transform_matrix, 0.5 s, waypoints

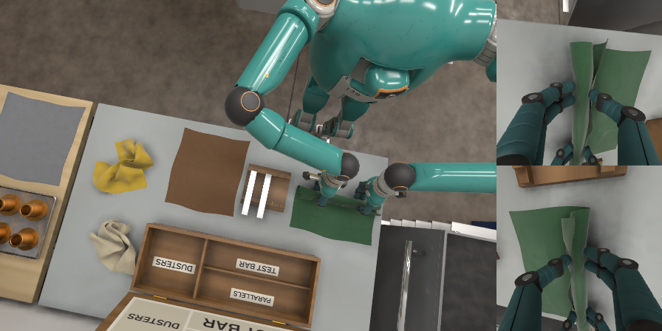R 467 -72 879, 22 1 -97, -97 0 -22, 19, tips 0 -21 146, 12 15 146, -12 15 147. L 466 66 878, 23 0 -97, 97 -1 23, 19, tips 0 23 146, 12 -14 147, -12 -13 146. Base. Camera 577 -295 1804, -16 -3 -99, -20 98 0
right matrix: -0.001 -0.975 0.224 0.467 -1.000 0.003 0.010 -0.072 -0.010 -0.224 -0.975 0.879; gripper: 0.019; thumb: 0.000 -0.021 0.146; index: 0.012 0.015 0.146; middle: -0.012 0.015 0.147
left matrix: 0.008 0.974 0.228 0.466 1.000 -0.007 -0.004 0.066 -0.002 0.228 -0.974 0.878; gripper: 0.019; thumb: 0.000 0.023 0.146; index: 0.012 -0.014 0.147; middle: -0.012 -0.013 0.146
base: 0.000 0.000 0.000

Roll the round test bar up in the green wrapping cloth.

right matrix: -0.004 -0.998 -0.063 0.475 -1.000 0.004 0.007 -0.072 -0.007 0.063 -0.998 0.877; gripper: 0.004; thumb: 0.000 -0.012 0.144; index: 0.012 0.010 0.145; middle: -0.012 0.010 0.145
left matrix: 0.003 0.999 -0.042 0.475 1.000 -0.002 0.002 0.068 0.002 -0.042 -0.999 0.877; gripper: 0.004; thumb: 0.000 0.015 0.144; index: 0.012 -0.008 0.145; middle: -0.012 -0.010 0.145
